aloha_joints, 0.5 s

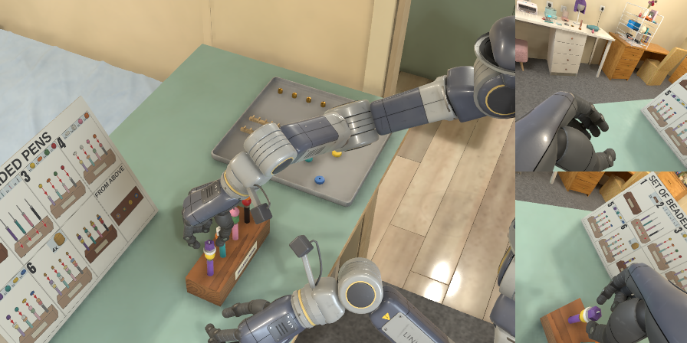R joints 5 60 -55 80 25 -86 36, 580 15 144, 1 -4 -100, 97 25 0, 15, tips 15 26 124, 15 68 126, 6 43 72, -10 41 63, -22 40 56. L joints 56 11 -71 121 -22 -70 100, 526 191 160, 73 -37 -57, -45 -89 0, 25, tips 15 -27 124, 21 -66 125, 4 -67 125, -12 -67 122, -27 -69 109. Torso joints 627. Base. Camera 393 808 1111, 9 -71 -70, -99 -12 0
[0.980, 0.191, -1.240, 2.105, -0.391, -1.224, 1.740, 0.26, 0.015, -0.027, 0.124, 0.021, -0.066, 0.125, 0.004, -0.067, 0.125, -0.012, -0.067, 0.122, -0.027, -0.069, 0.109, 0.096, 1.045, -0.955, 1.393, 0.440, -1.502, 0.630, 0.15, 0.015, 0.026, 0.124, 0.015, 0.068, 0.126, 0.006, 0.043, 0.072, -0.010, 0.041, 0.063, -0.022, 0.040, 0.056, 0.627, 0.000, 0.000, 0.000]

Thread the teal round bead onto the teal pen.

[0.979, 0.191, -1.241, 2.106, -0.392, -1.224, 1.741, 0.26, 0.015, -0.027, 0.124, 0.021, -0.067, 0.125, 0.004, -0.067, 0.125, -0.012, -0.067, 0.122, -0.027, -0.069, 0.109, 0.114, 1.093, -0.912, 1.446, 0.478, -1.591, 0.611, 0.15, 0.016, 0.026, 0.124, 0.015, 0.068, 0.126, 0.006, 0.043, 0.073, -0.010, 0.041, 0.065, -0.021, 0.040, 0.059, 0.627, 0.000, 0.000, 0.000]
